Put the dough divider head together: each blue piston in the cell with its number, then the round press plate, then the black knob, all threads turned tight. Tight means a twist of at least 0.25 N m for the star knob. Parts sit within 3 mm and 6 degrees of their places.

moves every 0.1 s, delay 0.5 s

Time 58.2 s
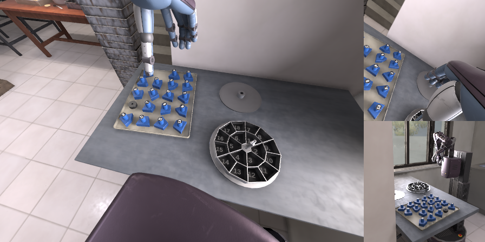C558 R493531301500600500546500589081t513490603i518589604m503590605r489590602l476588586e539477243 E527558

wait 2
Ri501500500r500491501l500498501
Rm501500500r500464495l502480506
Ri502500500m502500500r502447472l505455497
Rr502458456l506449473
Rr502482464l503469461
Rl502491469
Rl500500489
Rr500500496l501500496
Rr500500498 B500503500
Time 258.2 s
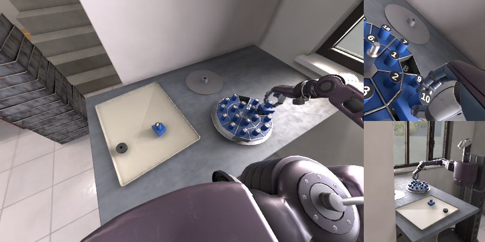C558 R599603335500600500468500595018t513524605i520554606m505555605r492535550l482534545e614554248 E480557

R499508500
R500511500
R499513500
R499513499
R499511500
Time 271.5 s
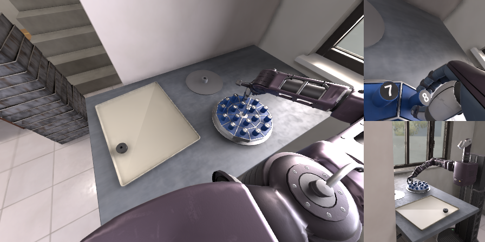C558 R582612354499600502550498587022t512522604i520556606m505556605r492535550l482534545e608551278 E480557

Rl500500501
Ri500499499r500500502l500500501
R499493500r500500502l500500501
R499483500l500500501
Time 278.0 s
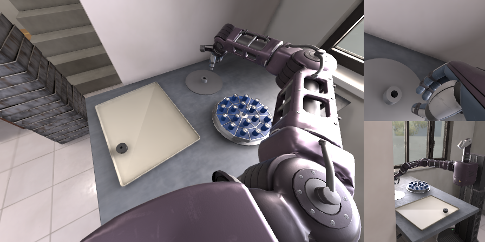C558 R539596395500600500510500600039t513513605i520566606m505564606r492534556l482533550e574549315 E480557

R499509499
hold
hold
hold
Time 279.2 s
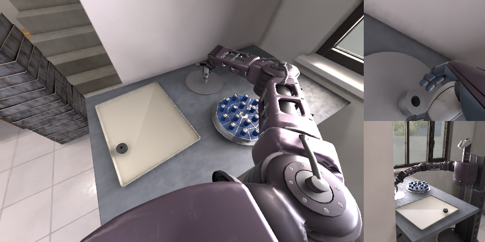C558 R536618399500600500501500600049t513508605i520570605m505570605r492534556l482533550e567559317 E480557

Rt500504500i500495500m500496500
Rt500501500i500499500m501500500
Rt500508498i499496499m500497499r500500499l500500499
Rt501516496i499492498m500493498r500500497l500500498
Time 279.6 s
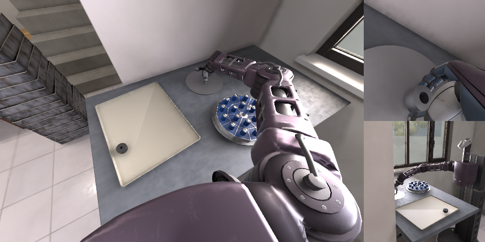C558 R536622399500600500501500600035t513515605i520563605m505563605r492534556l482533550e566561317 E480557

Rt502521495i499489498m499490497
R500494498r500500497l501500498e502494500
R500486498t501521495i499488498m500489497l501501498
R499473499i498488497r500500498
R499460498r500500498l500500498
R502451493
R505449487t502521494r500500498l500500498
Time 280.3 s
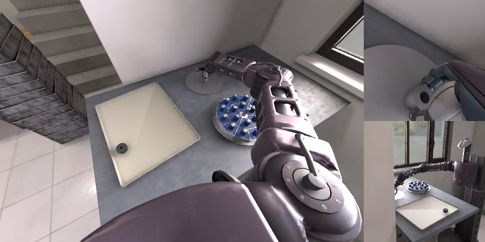C558 R536622399500600500501500600031t513518604i520561606m505561605r492534553l482533548e566561317 E480557

R511453479
R515461471
R519468464r500501498l500501499e535486477
R521475459e537488472
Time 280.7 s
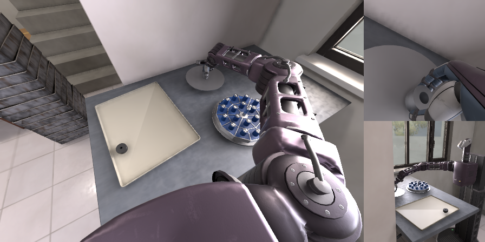C558 R537609398500600500501500600031t512517605i520561606m505561605r492534550l482534545e570555316 E480557

R522483457
R523489455
R524492454t503521494r499501499l500500499
R524495454
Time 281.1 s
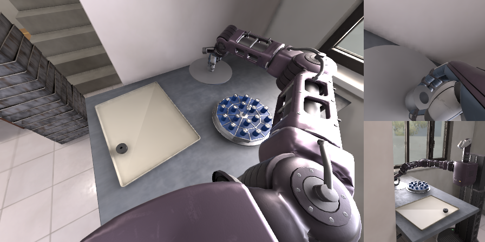C558 R543592386500600501501499600030t512518605i520561605m505561605r492534548l482534544e582548309 E480557

R524497454499499500500
R523498455
R523498455
R524498454
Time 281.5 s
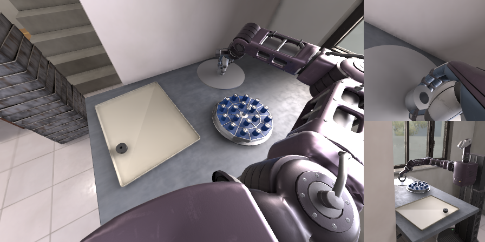C558 R553588369500600501501499600030t513518605i520561605m505561605r492535547l482535543e596547296 E480557

R524498454
R524498455
R522499458e510508451
R519501462
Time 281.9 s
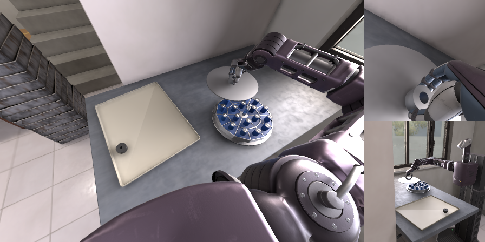C558 R562588351500600501500499600030t514518605i520561605m505560605r491535547l482535543e607549279 E480557

R513504473
R506506486
R501505496
hold
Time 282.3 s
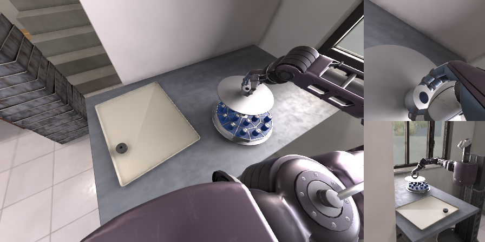C558 R571589336500600500500500600030t514518605i520561605m505560605r491535547l482535543e613551260 E480557

Rt500521494r500501500
R499498499
hold
hold
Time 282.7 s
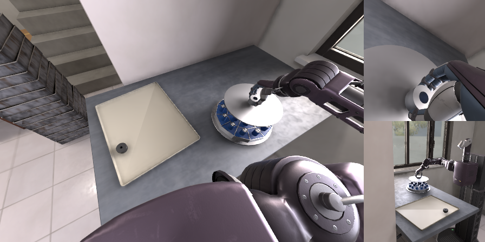C558 R574591329500600500500500600030t514518605i520561605m505560605r491535547l482535543e614553251 E480557

hold
R498498501
hold
hold
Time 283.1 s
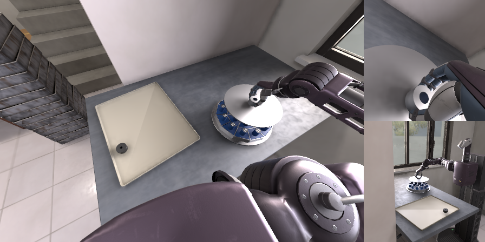C558 R575592329500600500500500600030t512518605i520561605m505561605r491536547l482535543e614553250 E480557

hold
R498501500501500499500
R498504500
R498507499t503521494
R498509499
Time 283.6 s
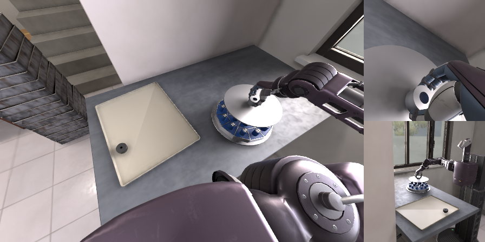C558 R574592329500600500500500600030t512518605i520561605m505561605r491536547l482535543e614553251 E480557

R498510499
R499511499
R499512500
R499513499
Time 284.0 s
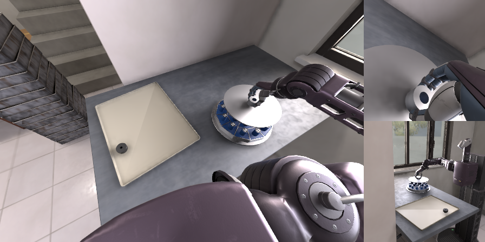C558 R574594329500600501500499600030t512518605i520561605m505561605r491536547l482535543e614553251 E480557

R499511500
R499510500
R499507500
R498504499
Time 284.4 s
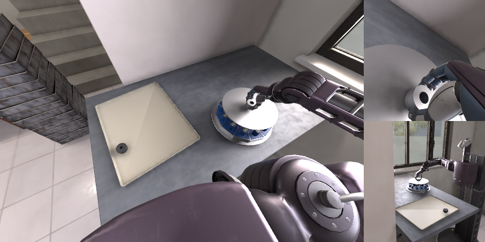C558 R574599329500600501500499600030t513518605i520561605m505560605r491536547l482535543e614552251 E480557

hold
hold
R499498500
hold
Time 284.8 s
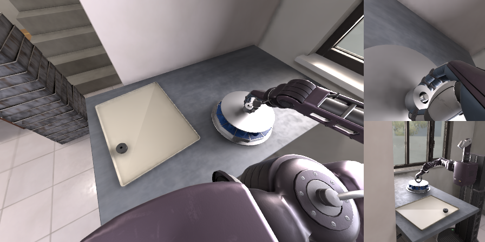C558 R574604329500600501500499600030t513518605i520561605m505560605r491536547l482535543e614552251 E480557

hold
R499499500t500511498i499494499m500495499
Rt500501500i500499500m500499500
Rt500498500i500502500m500502500
Rt500496500i500504500m500504500
Rt500492500i500509500m500509500r500500501l500500501
Ri500507500r500497503l500499504
Rt500496500i500504500m500504500r500499504l500499503
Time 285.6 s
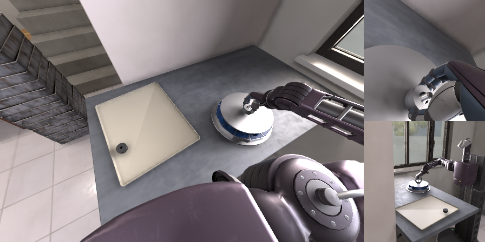C558 R574605329500600501500499600033t513516605i520562606m505561606r491536547l482535543e614552251 E480557

Rr500499503l501498503
Rt500501500i499500500r500501504l501499504
hold
R497495499
R493488498i500499500r500500502l500500501
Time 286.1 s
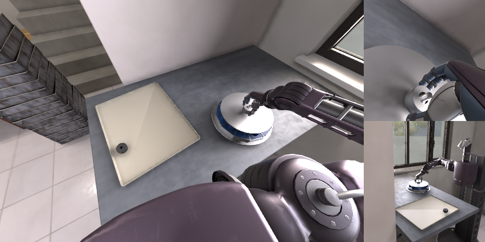C558 R574605329500600501500499600048t513509605i520570606m505570606r491534549l481534545e614552251 E480557

R480486498500499500500e499503509
R460492498500497500500
R444498502500494499500t499496500i500503500m500503500r500499501
R437500507500491500500
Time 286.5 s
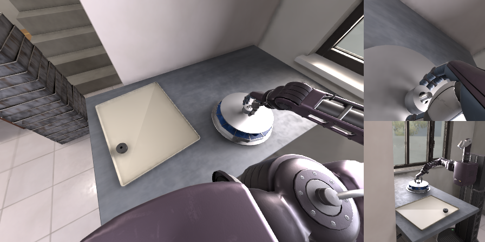C558 R574605329500600501500499600048t513509605i520570606m505570606r492535553l482533549e614552251 E480557

R434500511500489500500
R435500511499488500500
R434500509499487500500
R434500506500487500500
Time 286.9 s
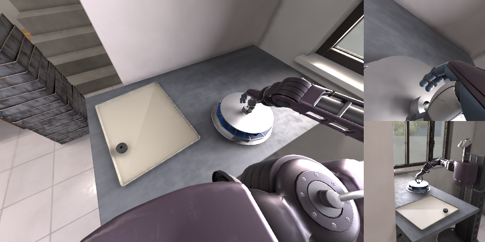C558 R564601329500600501497499600048t513509605i520569606m505570606r492535555l482533550e613552261 E480557

R434500502500487501500
R434499498500487501500
R435499492500487500500
R435500487500487500500
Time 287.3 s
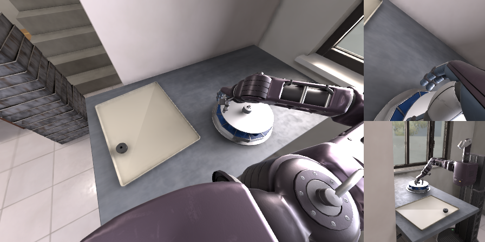C558 R535601333501600500480500598054t512506605i520572606m505573606r492534556l482533550e603550287 E480557

R437500482500487501500
R439500476500486501500
R441499470500486501500
R443499466500487500500
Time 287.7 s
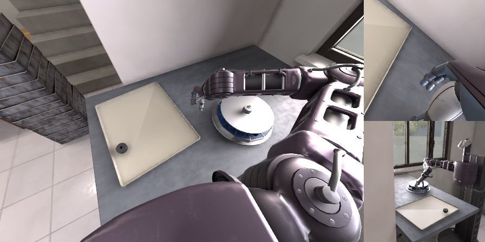C558 R512601333501600500465500594054t512506605i520572606m505573606r492534556l482533550e585550308 E480557

R447500463500488500500e433447513
R449500460500488501500e427429504
R453499459500488500500e430446495
R453500455500488500500e435477492
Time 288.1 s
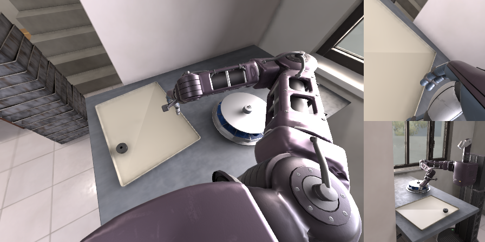C558 R487601326501600500448500585054t512506605i520572606m505573606r492534556l482533550e563551320 E480557

R453502456500489500500e438493490
R452509458500490500500e440507488
R457517467500492501500e451517489
R468525479500496501500
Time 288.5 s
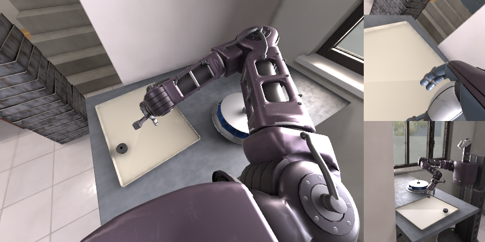C558 R463601309500600500432500573054t512506605i520572606m505573606r492534556l482533550e535533323 E480557

R481526490
R492520497
R498511499
R500505499
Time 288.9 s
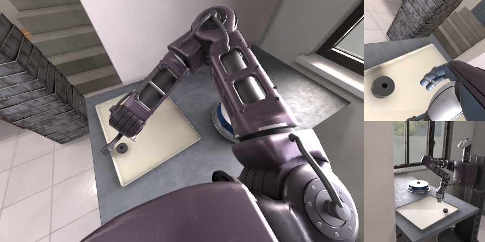C558 R444605293501600500423500563054t512506605i520572606m505573606r492534556l482533550e511534318 E480557

hold
hold
hold
hold
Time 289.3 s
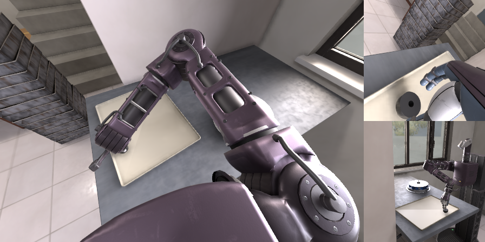C558 R439613290500600500422500563054t512506605i520572606m505573606r492534556l482533550e505541317 E480557

hold
R501499499
hold
hold
R500500499
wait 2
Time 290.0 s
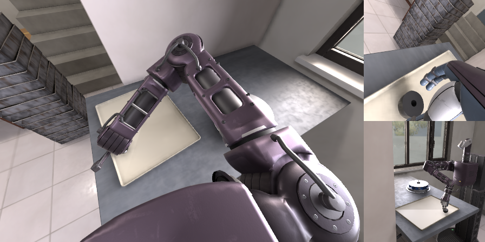C558 R439613290500600500422500563054t512506605i520572606m505573606r492534556l482533550e505542317 E480557

R500505500
R500510500
R499513500
R499514499t500503500i500497500m500495500
R500512499
R500509499t500503500i500496500m500495500e499504500
Rt500503500i500496500m500495500
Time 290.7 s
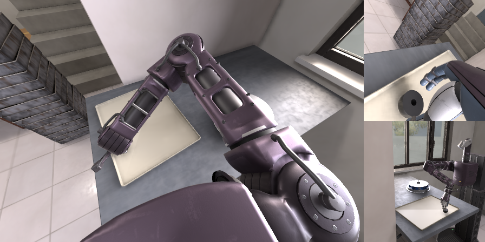C558 R440614290500600500422500563054t512506605i520572606m505573606r492534556l482533550e505543317 E480557

Rt500503500i500496500m500494500
Rt500504500i500495500m500494500
Rt500504500i500495500m500494500
Rt500499500i500494500m500499500
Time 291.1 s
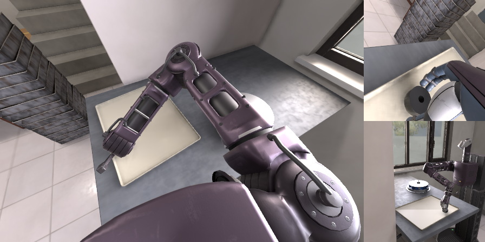C558 R440620290500600500422500563049t512508605i520570606m505568606r492534556l482533550e504547317 E480557

Ri500494499m500500499
Rt500504499i500498499m500497498
R500494499t501511498i500498499m500494498r500500498l500500499
R500483499t501512499m500495499l501500498
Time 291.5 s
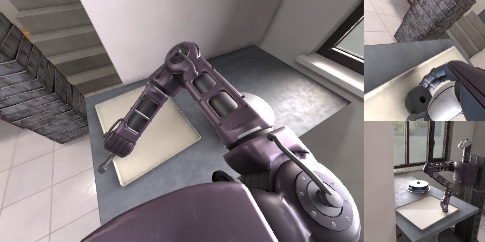C558 R440620290500600500422500563040t513510605i520564606m505562606r492534556l482533550e504546317 E480557

R502467500t501508500m500496500r500500497
R505451502t500507500m500495499l501500498e513461501
R515445505500499500500r500500498l500500498e525455503
R529448512500497500500t500509499i499496499r500500498l500500498e543457506
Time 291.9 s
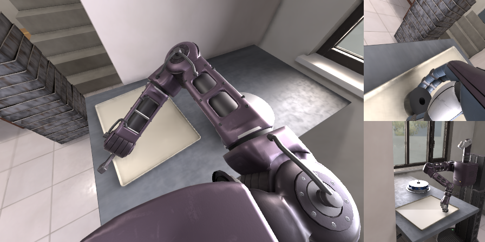C558 R440619290500600500422500563039t513510604i520562605m505561605r492534555l482533550e504546317 E480557

R543460520499495499500t500510499r500500498l500500498e561468508
R551471528499492498500m500494499r500500498e574478507
R555482532498490497500i500496500r500500498l500501498e582488503
R556490533498489497500r500501498e583495496
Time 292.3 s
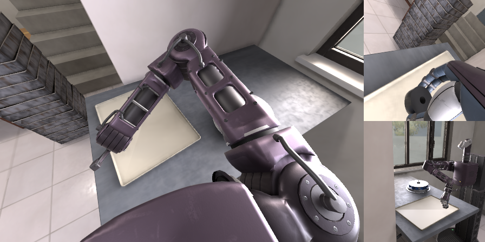C558 R441605291500600500422500563038t513511605i520562605m505561605r492534553l483533547e510533317 E480557

R557496532498488497500e581501489
R559498530499488497500
R560498528500489498500m500494498r500501499l500501499
R560499525500489499500
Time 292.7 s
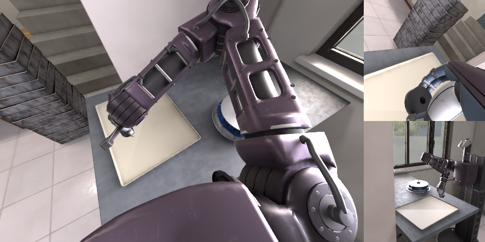C558 R458590300501600500417501556038t513511605i520562605m505561606r492534550l482533545e537523320 E480557

R562500522500488500500
R563500520500488500500
R564500517501488500500r499501499
R565501514501488500500
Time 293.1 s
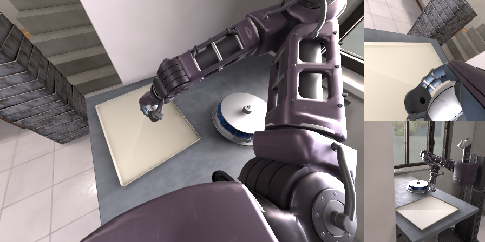C558 R482589313504600498409505542038t513511605i520562605m505561606r492535549l482534544e569526313 E480557

R566501511500488500500
R566501508500488501500
R566501506500488501500
R567500504500488500500
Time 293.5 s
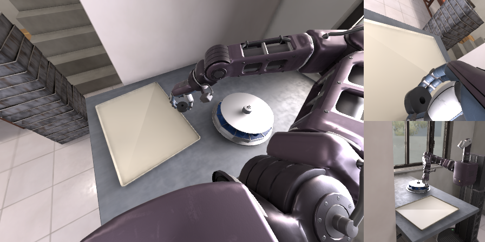C558 R510588322503600499403503525038t513511605i520561605m506561606r492535548l482535543e594537297 E480557

R557500502500490499500
R539500501500493499500
R525500501499496499500
R520500502499497498500
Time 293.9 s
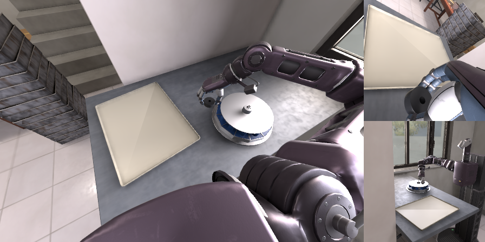C558 R534589326501600500401501511038t513511605i520561605m506561606r491536547l482535543e607549280 E480557

R519500502499497499500
R519499501500497499500e502498497
R519500501500497499500
R521500502e502491497
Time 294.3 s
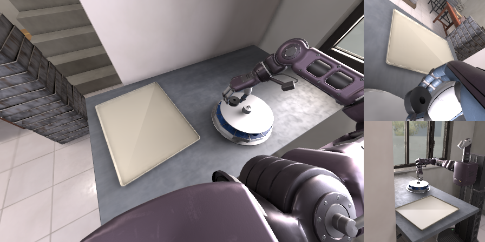C558 R555589327499600500400499499038t513511605i520561605m506561606r491536547l482535543e609553272 E480557

R522501504500498500500e502487498
R524502505
R519504504
R510507502
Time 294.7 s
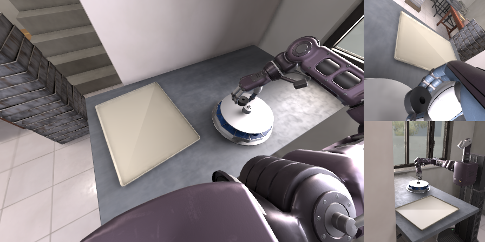C558 R563589327500600500400500494038t513511605i520561605m506561606r491536547l482535543e610553271 E480557

R503507501
R500504500500500499500
hold
hold
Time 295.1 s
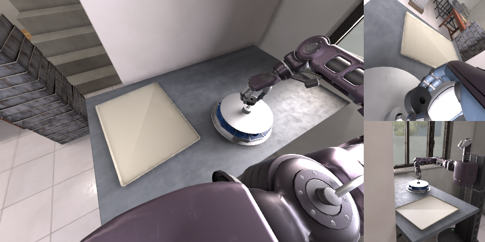C558 R572590329499600500400499493038t513511605i520561605m506561606r491536547l482535543e610548270 E480557

hold
hold
hold
R498500500
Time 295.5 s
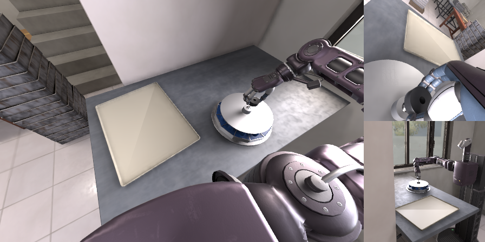C558 R574592329500600500400500493038t513511605i520561605m506561606r491536547l482535543e610548270 E480557

hold
hold
R499499500
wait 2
R499502500
R499505500
R499507500
R499507500
R499507500
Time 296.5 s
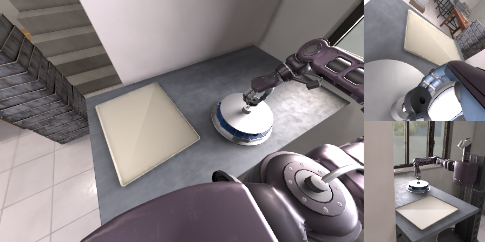C558 R573592330500600500400500493038t513511605i520561605m506561606r491536547l482535543e610548270 E480557

R499507500500503500500
R499504500500518500500
R499502500500535500500
R500500501500545500500
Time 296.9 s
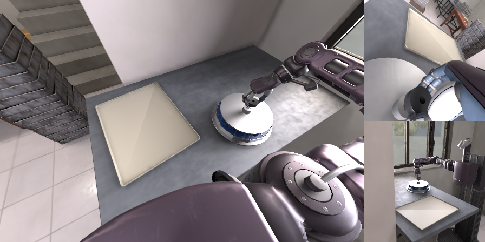C558 R573595330500600500400500493038t513511605i520561605m506561606r491536547l482535543e610548270 E480557

R500500501500548500500
R501500501501548500500
R500500501501545500500
R500499501500529500500t502510499m499493497
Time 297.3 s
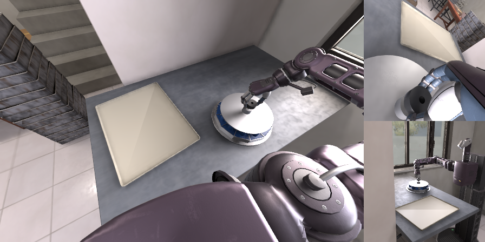C558 R573597330500600500401500516038t513511605i520561605m506561605r491536547l482535543e612547265 E480557

R499499500500512500500
hold
hold
R499499498t501507500i499498500m500495499
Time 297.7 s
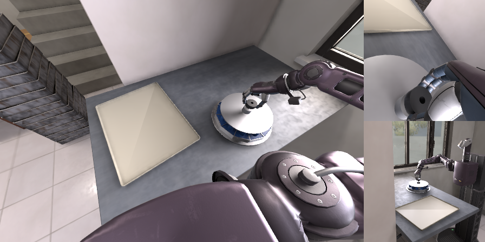C558 R574597330500600500432500573038t512511605i520561605m506561605r491536547l482535543e613541254 E480557

R500499497500497500500t500502500i500499500m500498500
R500499497500484500500t500499500i500501500m500501500
R500499497500468500500
R501500498500459500500t500496500i500501500m500501499
R504500499500460500500t500498500i500499500m500499500
